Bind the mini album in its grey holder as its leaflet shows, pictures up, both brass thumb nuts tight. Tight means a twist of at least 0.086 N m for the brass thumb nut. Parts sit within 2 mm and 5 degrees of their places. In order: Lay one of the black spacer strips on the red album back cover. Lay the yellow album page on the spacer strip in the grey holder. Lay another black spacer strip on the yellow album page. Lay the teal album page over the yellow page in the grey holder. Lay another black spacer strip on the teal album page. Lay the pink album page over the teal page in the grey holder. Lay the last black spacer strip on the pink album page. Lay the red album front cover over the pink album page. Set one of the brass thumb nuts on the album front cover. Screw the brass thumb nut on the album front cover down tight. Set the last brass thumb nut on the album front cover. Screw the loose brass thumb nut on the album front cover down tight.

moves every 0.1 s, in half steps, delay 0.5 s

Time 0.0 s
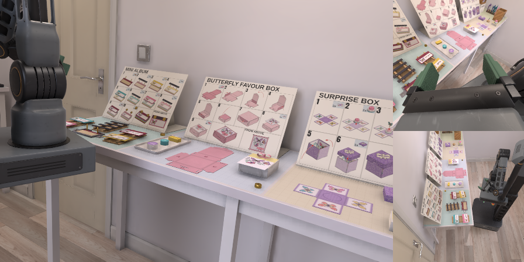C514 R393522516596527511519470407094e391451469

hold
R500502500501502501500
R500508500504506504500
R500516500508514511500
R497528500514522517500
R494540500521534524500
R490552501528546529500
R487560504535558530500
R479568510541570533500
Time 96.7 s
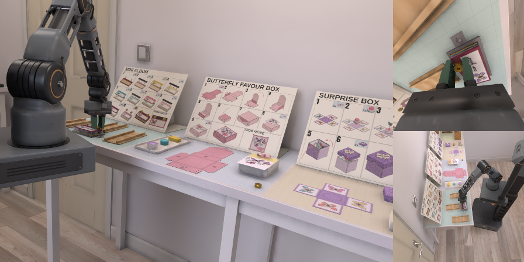C514 R404585568500600499424500435019e399469516

R501500501501614499500
R501500501503612500500
R501500501503612500500
R503500500503612500500
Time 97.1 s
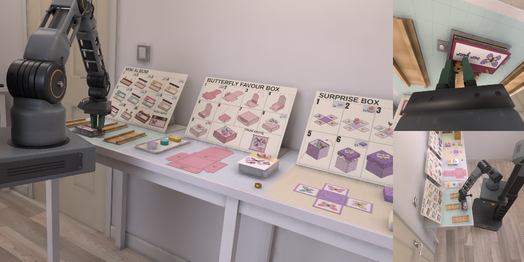C514 R404585568500600500401500512019e399469516

R503500500501614499500
R503500500501614499500
R501500501501612499500
R501500501503612500500
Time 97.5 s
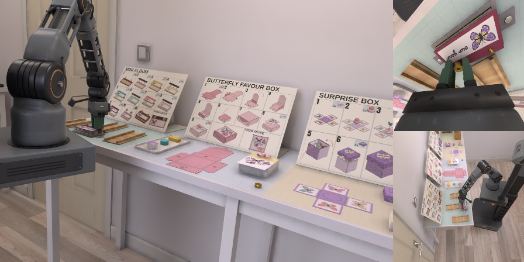C514 R403585568501600500450501587019e399469516

R501500501503614500500
R501500501501614499500
R501500501501606499500
R501500501501566499500
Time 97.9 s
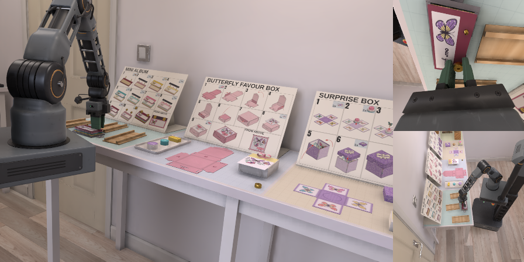C514 R404585568501600500530500595019e399469516

R500500500501524499500
hold
hold
R500498500500496500510
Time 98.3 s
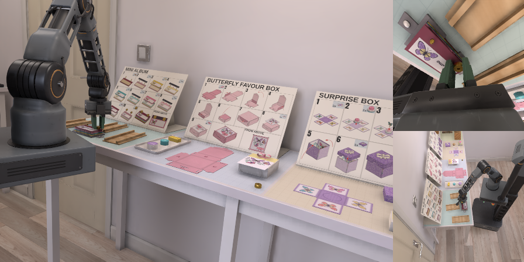C514 R404585568501600500586500552019e399469516

R501498501500486500509
R503498500500452500500
R501500499500416500500
R499500499497396500500
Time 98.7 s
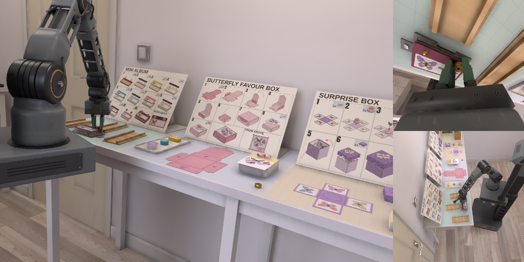C514 R404585568501600500599499514019e399469516

R500500500497392500500
R500500500499392501500
R500500500499394501500
R500500500500394500500
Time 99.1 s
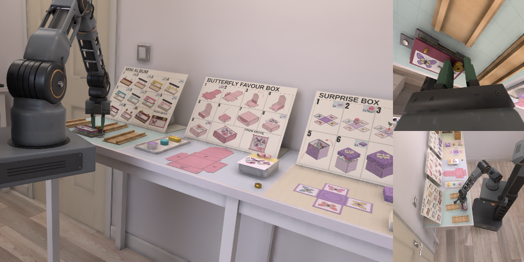C514 R404585569501600500595499530029e399469516

R500500500500392500500
R500500500497392500500
R500500500497392500500
R500500500499392501500
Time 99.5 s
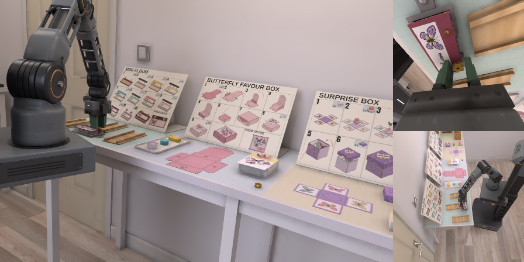C514 R404585568501600500548500588028e399469516

R501500499499394501500
R501500499497392500500
R500500500499392499500
R500500500500392500500
